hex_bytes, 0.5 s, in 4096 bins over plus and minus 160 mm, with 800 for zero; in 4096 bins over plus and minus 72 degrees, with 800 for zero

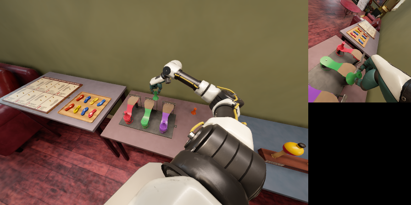R 9 493 564, 0 100 0, -97 0 23, 6, tips 15 32 124, 16 60 125, 6 45 62, -11 43 56, -22 42 51. Base. Head -44 46. Camera 758, 0 73 69, 100 0 0

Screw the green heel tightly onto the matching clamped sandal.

CE4B2CA858078055CAFFF80F806800800800800800800800800800800800800800800800800800800
